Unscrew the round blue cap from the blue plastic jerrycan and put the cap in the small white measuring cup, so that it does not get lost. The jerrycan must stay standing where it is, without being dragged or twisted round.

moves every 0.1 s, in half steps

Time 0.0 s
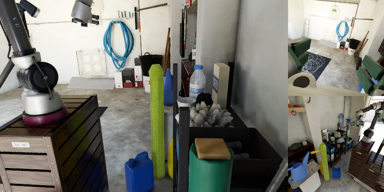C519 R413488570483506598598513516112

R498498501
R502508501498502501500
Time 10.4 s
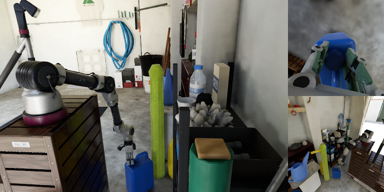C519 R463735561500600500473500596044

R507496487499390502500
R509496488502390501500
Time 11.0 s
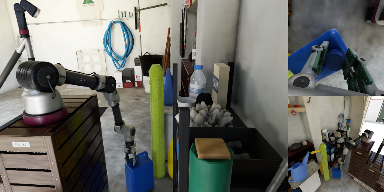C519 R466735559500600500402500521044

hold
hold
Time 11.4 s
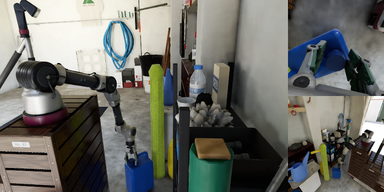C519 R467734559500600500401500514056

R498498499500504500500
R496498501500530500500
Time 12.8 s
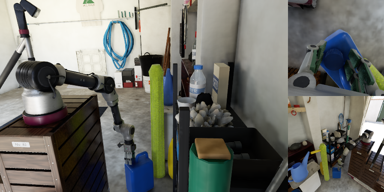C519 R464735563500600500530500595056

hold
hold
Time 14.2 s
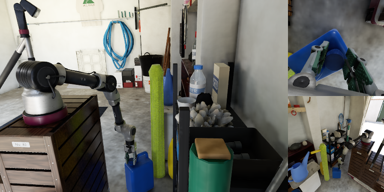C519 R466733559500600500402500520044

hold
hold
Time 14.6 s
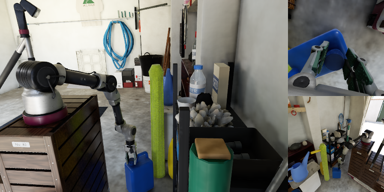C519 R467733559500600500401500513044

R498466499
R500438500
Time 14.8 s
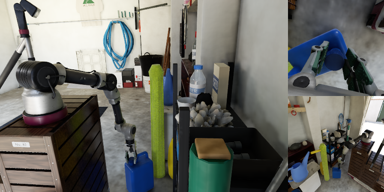C519 R467730559500600500401500513044

R501414498500498500500
R503390497498492501500
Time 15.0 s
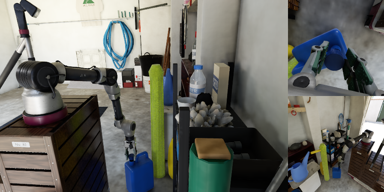C519 R467724559500600500401500513044

R507378496493482502500
R515374491487462501500
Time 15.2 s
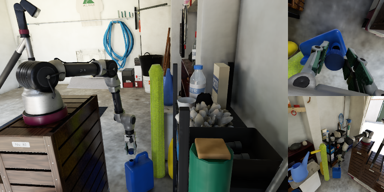C519 R467709558500600499400500507044

R523374485484444500500
R528378480480432497500
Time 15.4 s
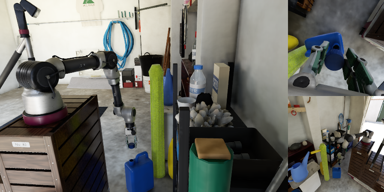C519 R470696557501600494401500487044

R533384478478426496500
R535386476479424494500
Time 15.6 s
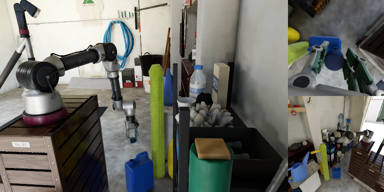C519 R473684554505599487408500461044

R540384475481426493500
R540382473481434493500
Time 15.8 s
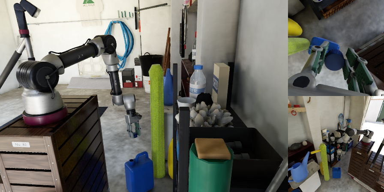C519 R477672552512598482422498438044

R539380471482442491500
R537378468485456488500
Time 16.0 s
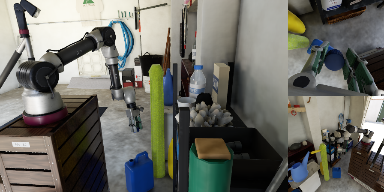C519 R481660549519596479437496422044

R538378467487468486500
R538380465487474486500
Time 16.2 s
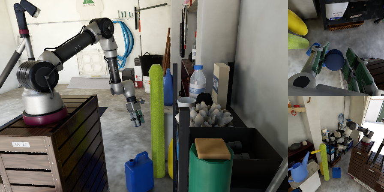C519 R484651547525594479445496417044

R537382462486480484500
R538382458485484479500
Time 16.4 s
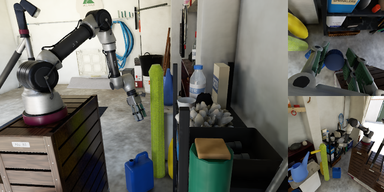C519 R489635542533591477454494412044

R538382456485486479500
R541384453487488480500
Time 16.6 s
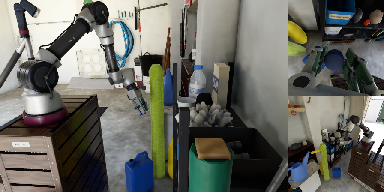C519 R492626539540588475457493410044

R542386449489490480500
R545390446491490479500
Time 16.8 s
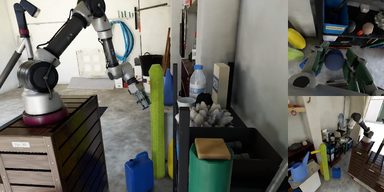C519 R497612532548583473462492408044

R548392442493490480500
R553398440496490482500
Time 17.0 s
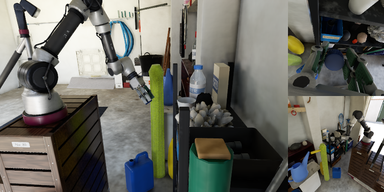C519 R501603528553580473464493407044

R557402434498490485500
R560412429501488488500
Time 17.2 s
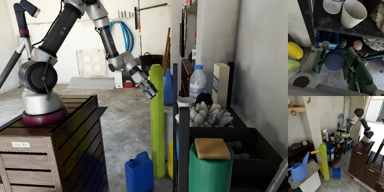C519 R509591520560576475468494405044

R563420426504488491500
R560432429506488493500
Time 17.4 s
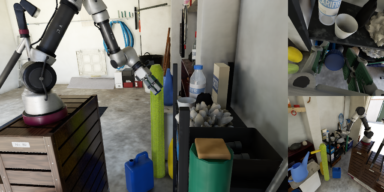C519 R516583512563574479472496404044

R552444437505490495500
R537462454503492495500
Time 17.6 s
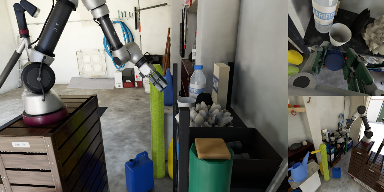C519 R521577506565574483476499403044

R524476471503494497500
R509486488
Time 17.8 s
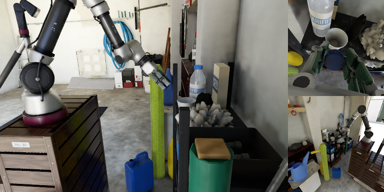C519 R524574502567573485478500402044

R501492496
hold
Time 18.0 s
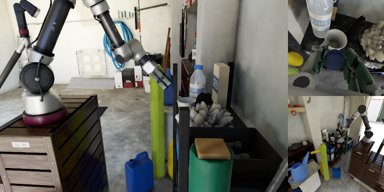C519 R525574502567573486479500402044

hold
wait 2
R497498503
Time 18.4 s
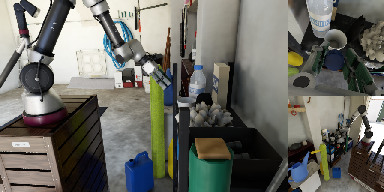C519 R525574502567573485479500402044

hold
hold
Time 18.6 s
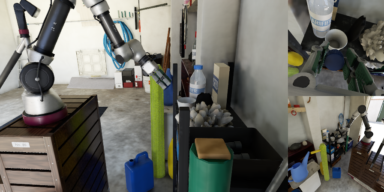C519 R525574502567573485479500402044

hold
R511498497
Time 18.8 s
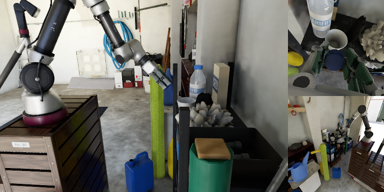C519 R525574502567573485479500402044

R528500495
R552508491
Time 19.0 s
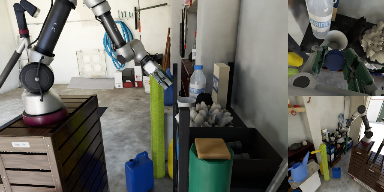C519 R528574502567573486479500402044

R570516487
R577532483499500502500
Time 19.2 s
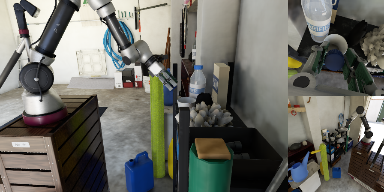C519 R535576501566573485479500402044

R574542485501500502500
R564552486503500503500
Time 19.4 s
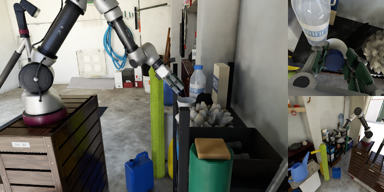C519 R543581499565574485478500402044

R549556488501500504500
R532552490501500504500
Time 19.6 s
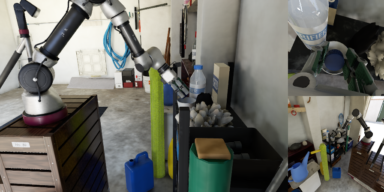C519 R549587498564576486478500402044

R520542493
R511530497
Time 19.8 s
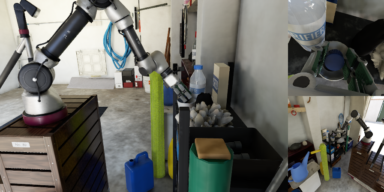C519 R552592497563576486478500402044

R504516499
R500506500
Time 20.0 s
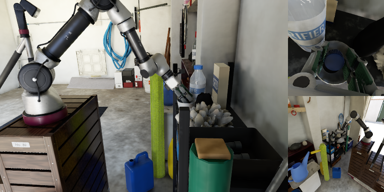C519 R553595497563576486478500402044

hold
hold
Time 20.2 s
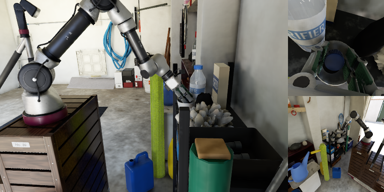C519 R553595497563576486478500402044

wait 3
R499496498
hold
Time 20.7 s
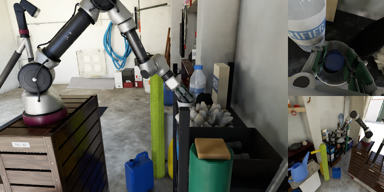C519 R553595497563576486478500402044

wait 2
R498496499500500500510
R498496499500500500506
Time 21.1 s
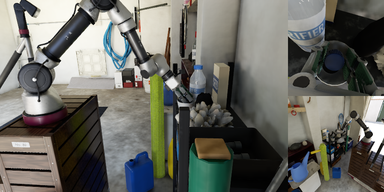C519 R553595497563576486478500402044

hold
hold
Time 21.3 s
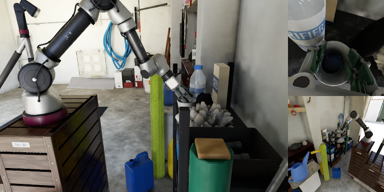C519 R553595497563576486478500402050

R496492499
R494484500
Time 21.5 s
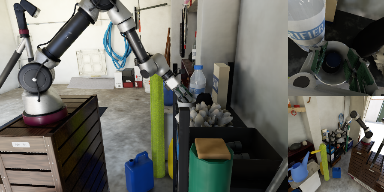C519 R552594497563576486478500402050

R485466502
R476448506499500498500
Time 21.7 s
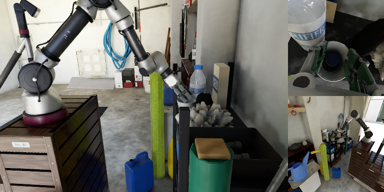C519 R551592497563576486478500402050

R461436508499500496508
R445434512500500494500
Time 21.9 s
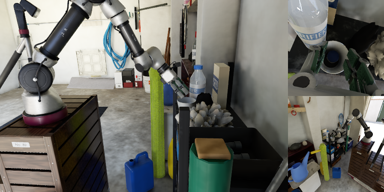C519 R548586498564575486479500402050

R434432516498500491532
R431432517495500488500
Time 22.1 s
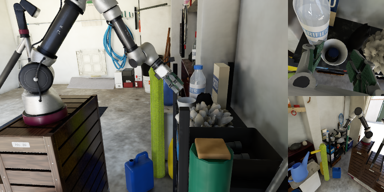C519 R541579499567573486479500402066

R436434514496500484539
R443440512494500482500
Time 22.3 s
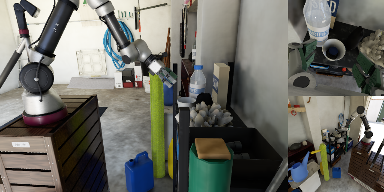C519 R533570501572568484479500402103

R456452509496500482519
R471466507497500487500
